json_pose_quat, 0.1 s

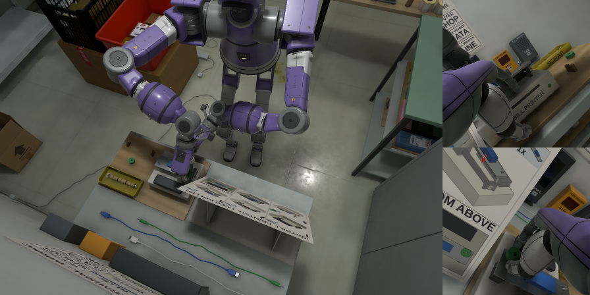R 549 -111 110, -1 1 -100, 98 -19 -1, 11, tips 15 29 124, 16 65 125, 7 44 63, -10 43 56. L 447 -152 52, 46 -26 -85, -73 43 -53, 60, tips 15 -10 124, 24 -84 125, 7 -85 126, -10 -40 66. Base. Camera 887 151 1086, -43 -15 -89, -22 97 -6
{"right": {"position": [0.549, -0.111, 0.110], "rotation": [0.007, -0.772, -0.636, -0.002], "gripper": 0.011, "thumb": [0.015, 0.029, 0.124], "index": [0.016, 0.065, 0.125], "middle": [0.007, 0.044, 0.063], "ring": [-0.010, 0.043, 0.056]}, "left": {"position": [0.447, -0.152, 0.052], "rotation": [0.138, -0.477, 0.835, -0.237], "gripper": 0.060, "thumb": [0.015, -0.010, 0.124], "index": [0.024, -0.084, 0.125], "middle": [0.007, -0.085, 0.126], "ring": [-0.010, -0.040, 0.066]}, "base": [0.000, 0.000, 0.000]}

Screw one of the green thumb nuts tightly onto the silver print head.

{"right": {"position": [0.550, -0.111, 0.110], "rotation": [0.003, -0.903, -0.429, -0.001], "gripper": 0.000, "thumb": [0.016, 0.037, 0.121], "index": [0.017, 0.056, 0.122], "ring": [-0.010, 0.043, 0.055]}, "left": {"position": [0.447, -0.152, 0.051], "rotation": [0.136, -0.477, 0.836, -0.236], "gripper": 0.059, "index": [0.024, -0.085, 0.125], "middle": [0.007, -0.083, 0.126]}}
